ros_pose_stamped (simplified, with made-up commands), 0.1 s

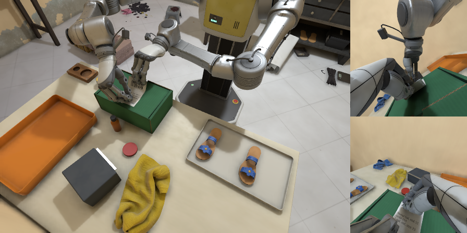R 725 -140 121, -9 52 -85, 99 17 1, 0, tips 18 44 134, 25 55 135, 6 54 135, -11 55 131. L 645 -153 131, 65 -1 -76, -76 -1 -65, 0, tips 17 -43 134, 25 -55 135, 7 -55 134, -12 -50 131. Base. Camera 1038 203 619, -52 -26 -81, -47 88 2
right_pose: {position: {x: 0.7253, y: -0.1397, z: 0.1210}, orientation: {x: -0.618, y: -0.736, z: -0.179, w: 0.209}}
right_gripper: {position: 0.0000}
right_thumb: {thumb_x: 0.0175, thumb_y: 0.0445, thumb_z: 0.1343}
right_index: {index_x: 0.0249, index_y: 0.0554, index_z: 0.1354}
right_middle: {middle_x: 0.0063, middle_y: 0.0539, middle_z: 0.1351}
right_ring: {ring_x: -0.0111, ring_y: 0.0547, ring_z: 0.1307}
left_pose: {position: {x: 0.6451, y: -0.1528, z: 0.1312}, orientation: {x: -0.668, y: 0.660, z: -0.246, w: 0.239}}
left_gripper: {position: 0.0000}
left_thumb: {thumb_x: 0.0173, thumb_y: -0.0428, thumb_z: 0.1336}
left_index: {index_x: 0.0252, index_y: -0.0552, index_z: 0.1352}
left_middle: {middle_x: 0.0066, middle_y: -0.0550, middle_z: 0.1340}
left_ring: {ring_x: -0.0117, ring_y: -0.0497, ring_z: 0.1308}
base: {forward: 0.0000, left: 0.0000, turn_left: 0.000}

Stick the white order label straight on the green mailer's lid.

right_pose: {position: {x: 0.7247, y: -0.1401, z: 0.1169}, orientation: {x: -0.619, y: -0.735, z: -0.178, w: 0.211}}
right_thumb: {thumb_x: 0.0175, thumb_y: 0.0482, thumb_z: 0.1332}
right_index: {index_x: 0.0247, index_y: 0.0530, index_z: 0.1345}
right_middle: {middle_x: 0.0063, middle_y: 0.0531, middle_z: 0.1343}
right_ring: {ring_x: -0.0113, ring_y: 0.0564, ring_z: 0.1315}
left_pose: {position: {x: 0.6457, y: -0.1530, z: 0.1308}, orientation: {x: -0.668, y: 0.660, z: -0.246, w: 0.239}}
left_thumb: {thumb_x: 0.0123, thumb_y: -0.0536, thumb_z: 0.1298}
left_index: {index_x: 0.0239, index_y: -0.0496, index_z: 0.1331}
left_middle: {middle_x: 0.0065, middle_y: -0.0506, middle_z: 0.1319}
left_ring: {ring_x: -0.0117, ring_y: -0.0505, ring_z: 0.1307}
base: {forward: -0.0001, left: 0.0000, turn_left: 0.000}
